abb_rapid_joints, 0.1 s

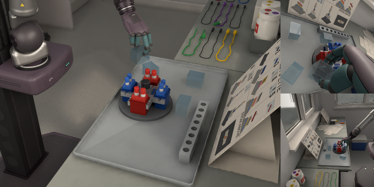R joints 27 10 60 115 -53 55 93, 459 113 149, -1 0 -100, 85 -53 -1, 35, tips 15 21 124, 23 71 125, 7 71 125, -10 43 56, -22 42 51. Torso joints 549. Base. Camera 882 -968 778, -30 76 -58, 93 36 -1
MoveAbsJ [26.9,9.8,59.9,114.7,-52.7,54.7,93.0], vmax, fine, tool0;
g_MoveTo 34.8;
Set_thumb [14.5,20.9,124.2];
Set_index [23.4,70.6,125.4];
Set_middle [6.7,70.8,125.4];
Set_ring [-10.1,42.5,56.0];
Set_little [-21.9,41.8,50.7];
Set_torso [548.8];
Set_base [0.0,0.0,0.0];

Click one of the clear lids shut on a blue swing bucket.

MoveAbsJ [40.4,-1.9,56.8,118.9,-33.4,36.0,59.0], vmax, fine, tool0;
g_MoveTo 19.7;
Set_thumb [18.4,55.9,112.2];
Set_index [22.0,51.8,119.5];
Set_middle [5.9,52.3,118.3];
Set_ring [-10.6,42.1,56.5];
Set_little [-21.2,41.1,51.2];
Set_base [0.0,0.1,0.0];
